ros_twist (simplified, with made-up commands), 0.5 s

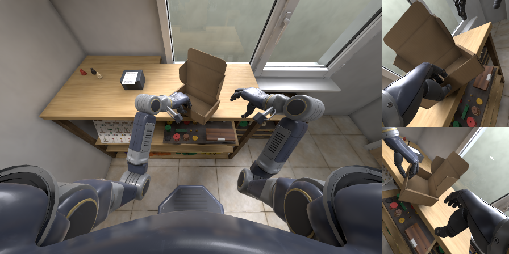R 468 -207 953, 27 14 -95, 85 43 31, 72, tips 15 3 124, 21 90 126, 4 90 126, -13 91 122, -27 93 108. L 511 28 879, 19 -17 -97, -74 62 -25, 0, tips 20 -43 122, 29 -55 124, 4 -55 124, -12 -55 121, -26 -57 109. Base. Head 0 58. Camera 102 0 1377, 53 0 -85, 0 -100 0

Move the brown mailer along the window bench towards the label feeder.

right_twist: {linear: {x: 0.000, y: -0.002, z: 0.000}, angular: {x: 0.00, y: 0.00, z: 0.00}}
right_gripper: {position: 0.072}
right_thumb: {thumb_x: 0.000, thumb_y: 0.000, thumb_z: 0.000}
right_index: {index_x: 0.000, index_y: 0.000, index_z: 0.000}
right_middle: {middle_x: 0.000, middle_y: 0.000, middle_z: 0.000}
right_ring: {ring_x: 0.000, ring_y: 0.000, ring_z: 0.000}
right_little: {little_x: 0.000, little_y: 0.000, little_z: 0.000}
left_twist: {linear: {x: 0.000, y: -0.001, z: 0.000}, angular: {x: 0.00, y: 0.00, z: 0.00}}
left_gripper: {position: 0.000}
left_thumb: {thumb_x: 0.000, thumb_y: 0.000, thumb_z: 0.000}
left_index: {index_x: 0.000, index_y: 0.000, index_z: 0.000}
left_middle: {middle_x: 0.000, middle_y: 0.000, middle_z: 0.000}
left_ring: {ring_x: 0.000, ring_y: 0.000, ring_z: 0.000}
left_little: {little_x: 0.000, little_y: -0.001, little_z: 0.002}
cmd_vel: {linear: {x: 0.021, y: 0.081}, angular: {z: -0.076}}
head: {pan: 0.00, tilt: 0.00}
